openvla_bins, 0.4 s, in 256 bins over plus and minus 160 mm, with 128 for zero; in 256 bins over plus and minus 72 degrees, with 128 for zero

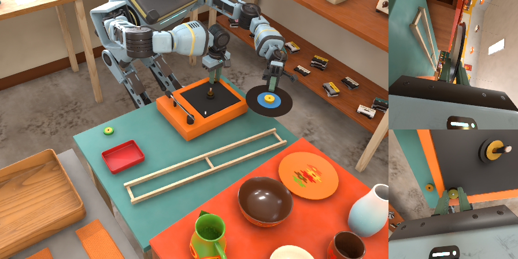R 86 -213 1537, -3 69 72, -78 43 -45, 22. L 296 -149 1401, -27 69 -67, 3 -69 -73, 13. Camera 1030, 3 -69 -72

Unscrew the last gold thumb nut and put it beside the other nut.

129 128 128 130 69 66 0 128 128 128 128 128 128 0
